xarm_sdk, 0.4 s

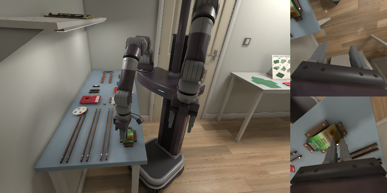R 451 109 47, -1 0 -100, 82 58 -1, 13. L 349 349 220, 1 0 -100, -49 87 -1, 62. Base. Camera 765 575 586, -61 -64 -48, -74 67 6
right.set_servo_cartesian([451.1, 109.3, 46.6, -179.6, 0.0, 125.4])
right.set_gripper_position(120)
left.set_servo_cartesian([349.3, 348.7, 219.7, -179.7, 0.5, -150.8])
left.set_gripper_position(565)
base.move(0.0, 0.0, 0.0)

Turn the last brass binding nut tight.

right.set_servo_cartesian([442.4, 108.9, 46.6, -179.4, 0.6, 69.5])
right.set_gripper_position(76)
left.set_servo_cartesian([349.1, 348.7, 219.8, -179.8, 0.5, -150.8])
base.move(-0.1, -0.2, 0.0)
